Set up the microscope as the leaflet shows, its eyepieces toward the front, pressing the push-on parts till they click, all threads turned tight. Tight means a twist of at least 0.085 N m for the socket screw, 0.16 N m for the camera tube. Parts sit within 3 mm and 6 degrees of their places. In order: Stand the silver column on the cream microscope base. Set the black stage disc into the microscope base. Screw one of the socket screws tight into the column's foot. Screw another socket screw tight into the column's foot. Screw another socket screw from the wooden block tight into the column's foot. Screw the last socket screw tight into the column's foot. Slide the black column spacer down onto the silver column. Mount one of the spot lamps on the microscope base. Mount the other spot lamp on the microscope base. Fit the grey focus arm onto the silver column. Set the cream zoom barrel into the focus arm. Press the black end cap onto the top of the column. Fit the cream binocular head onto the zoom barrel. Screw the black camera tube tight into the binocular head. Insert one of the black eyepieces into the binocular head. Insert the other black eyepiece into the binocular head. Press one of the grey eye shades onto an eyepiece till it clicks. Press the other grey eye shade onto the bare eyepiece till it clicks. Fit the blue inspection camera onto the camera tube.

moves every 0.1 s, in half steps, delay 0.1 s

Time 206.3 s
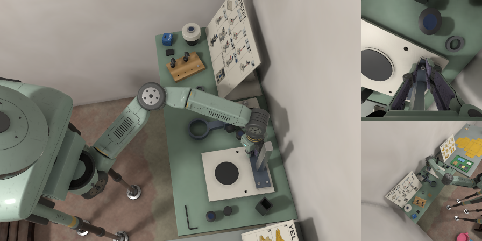C564 R542810357501600491568506573018e454735384

hold
hold
R500498500500500500489
hold
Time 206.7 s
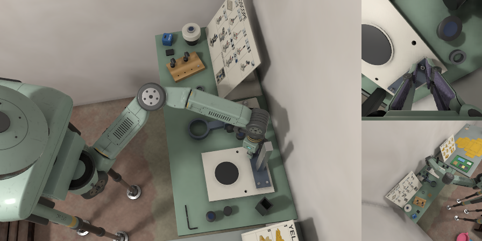C564 R542810357501600491558507581018e454734384

R500500500
hold
hold
hold
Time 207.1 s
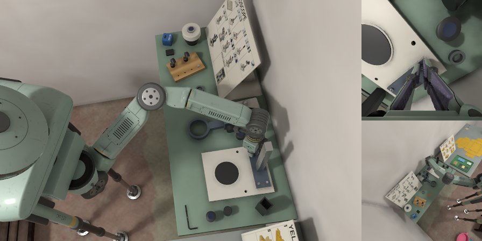C564 R542810358501600491557507582006e454734384

R499500497500508500500
R498500499501546496497
R498500499500586492500
R498500499501610490500
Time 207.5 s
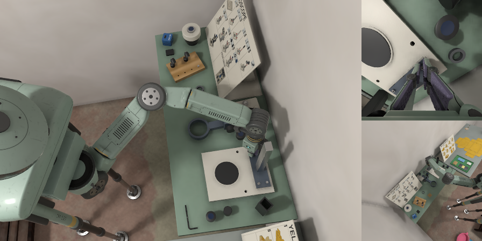C564 R542810358502600491579504561005e454736385

R498500499501616490500
R498500499501616490500
R497500501501614490500
R497500501501616490500
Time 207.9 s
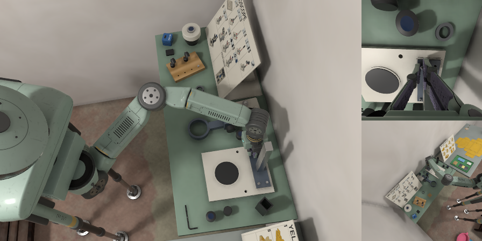C564 R542810358501600491599497484004e454740387

R497500501501614490500
R497500501501616490500
R497502501501614490500
R499502502501614490500
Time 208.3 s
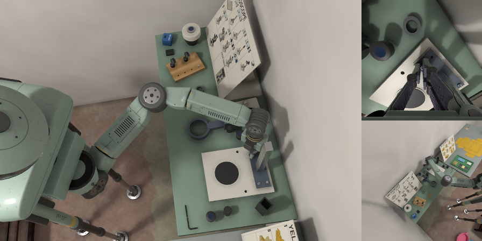C564 R542810358502600491556492418004e454744388

R499502502501614490500
R500502500501612490500
R500502500501614490500
R500502500501614490500
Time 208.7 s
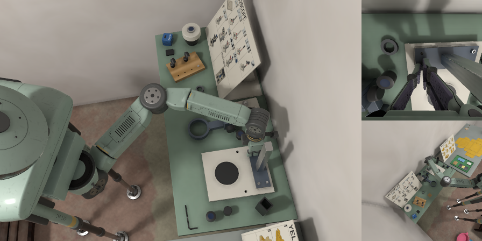C564 R542810358501600491489491401004e455748388

R500502500501608490512
R498502499500570494500
R497502501
hold
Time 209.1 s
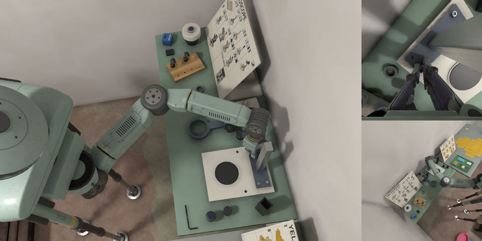C564 R542810358501600491433494426018e455750389

R502500501500500500500
hold
hold
hold
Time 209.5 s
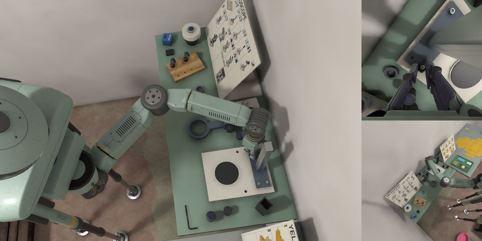C564 R543810358501600491433494426018e455750389

R498500499499454504500
R498500499500408508500
R497500501499386510500
R498500499499386510500
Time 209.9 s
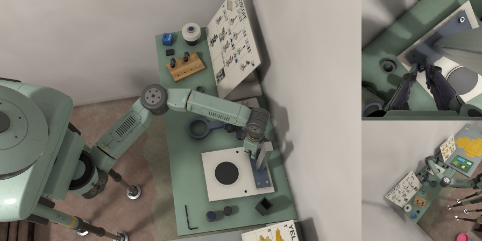C564 R542810358501600491478491403018e454748389

R498500499499384510500
R499498497498384512500
R498498499498382512500
R498500499499384510500
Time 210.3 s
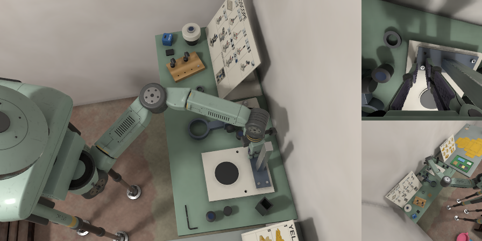C564 R542810358501600491549492413018e454744388

R498500499499384510500
R501498498499386510500
R501500498499384510500
R501500498499386510500
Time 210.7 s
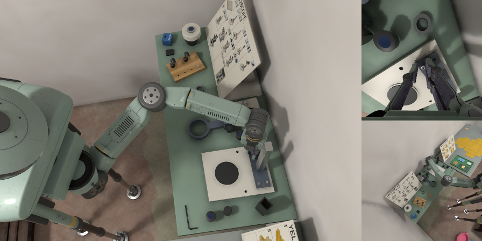C564 R542810358501600491597497476018e454740386

R501500498497384510500
R501500498497384510500
R501500498498386512500
R503498499499392510500
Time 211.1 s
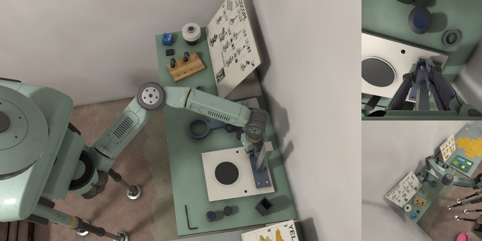C564 R542810357502600491584504555018e454736384

R503500499500428506500
hold
R500500500
R500500500498500499489
